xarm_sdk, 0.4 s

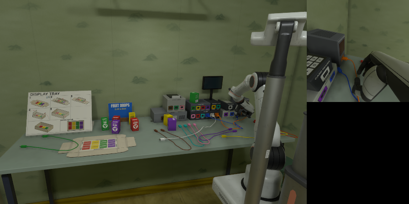R 694 -340 869, 41 -6 -91, -16 -99 0, 2, tips 24 49 155, 26 85 157, 9 61 105, -14 57 93, -30 56 84. Base. Camera -563 670 1391, 94 -21 -27, -21 -98 1
arm.set_servo_cartesian([694.1, -340.0, 868.8, -179.7, -24.2, -9.3])
arm.set_gripper_position(15)
arm.move_thumb(24.2, 49.2, 154.7)
arm.move_index(25.6, 84.5, 156.9)
arm.move_middle(9.2, 61.4, 105.1)
arm.move_ring(-14.0, 57.2, 93.3)
arm.move_little(-30.3, 55.5, 84.3)
base.move(0.0, 0.0, 0.0)

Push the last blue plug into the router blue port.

arm.set_servo_cartesian([745.6, -356.1, 853.5, -180.0, -24.9, -11.2])
arm.set_gripper_position(19)
arm.move_thumb(24.3, 48.9, 154.8)
arm.move_index(25.5, 84.1, 156.6)
arm.move_middle(9.2, 61.5, 105.9)
arm.move_ring(-14.0, 57.4, 93.1)
arm.move_little(-29.9, 55.8, 84.3)
base.move(-0.1, 0.1, 0.0)
